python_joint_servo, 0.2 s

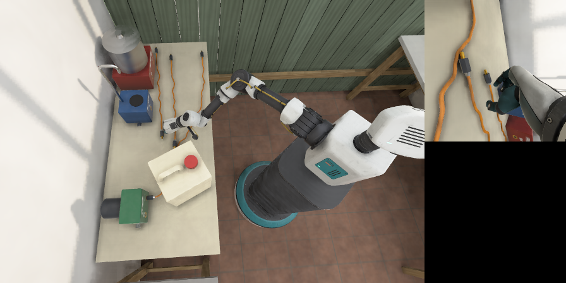R joints -39 78 81 13 -29 54, 320 -726 885, -15 -51 -85, 96 -27 0, 26, tips 15 18 124, 15 73 125, 7 44 74, -10 40 66, -21 39 59. Torso joints 396. Base. Camera 529 -202 2021, -26 -24 -93, -70 71 2
arm.servo_j([-0.678, 1.366, 1.413, 0.221, -0.509, 0.938])
arm.gripper.move(0.026)
arm.move_thumb(0.015, 0.018, 0.124)
arm.move_index(0.015, 0.073, 0.125)
arm.move_middle(0.007, 0.044, 0.074)
arm.move_ring(-0.010, 0.040, 0.066)
arm.move_little(-0.021, 0.039, 0.059)
torso.move(0.396)
base.move(0.000, 0.000, 0.000)

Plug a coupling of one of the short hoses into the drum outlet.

arm.servo_j([-0.614, 1.366, 1.418, 0.484, -0.527, 0.829])
arm.gripper.move(0.011)
arm.move_thumb(0.016, 0.033, 0.121)
arm.move_index(0.016, 0.058, 0.122)
arm.move_middle(0.007, 0.044, 0.072)
arm.move_ring(-0.010, 0.040, 0.064)
arm.move_little(-0.021, 0.039, 0.057)
